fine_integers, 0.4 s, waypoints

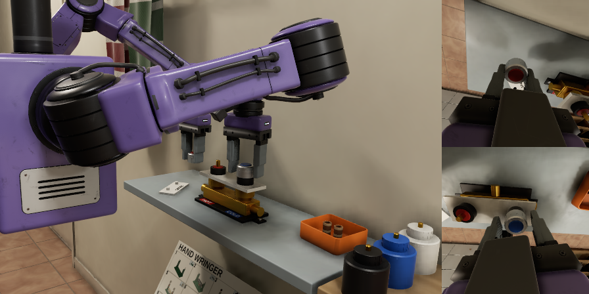R 464 -54 107, 0 0 -100, 33 -94 0, 56. L 486 215 77, 0 1 -100, 17 -99 -1, 39. Base. Camera -95 -771 347, 55 81 -21, 83 -56 3
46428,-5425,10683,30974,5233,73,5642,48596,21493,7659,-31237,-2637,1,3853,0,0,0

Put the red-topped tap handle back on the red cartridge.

46170,-5926,13883,31069,4831,17,5642,46712,11853,12073,-31199,-3836,32,0,-4,-1,-1
